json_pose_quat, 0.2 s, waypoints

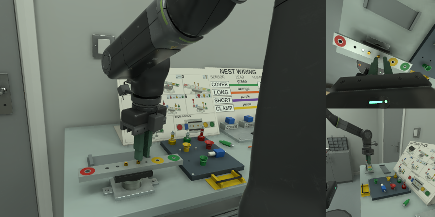R 480 43 96, 2 2 -100, 49 -87 0, 14. Base. Camera 18 194 364, 88 -38 -29, -37 -92 7
{"arm": {"position": [0.480, 0.043, 0.096], "rotation": [0.005, -0.967, -0.254, -0.013], "gripper": 0.014}, "base": [0.000, 0.000, 0.000]}

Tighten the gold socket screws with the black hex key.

{"arm": {"position": [0.467, 0.004, 0.103], "rotation": [0.022, -0.934, -0.349, -0.068], "gripper": 0.013}}
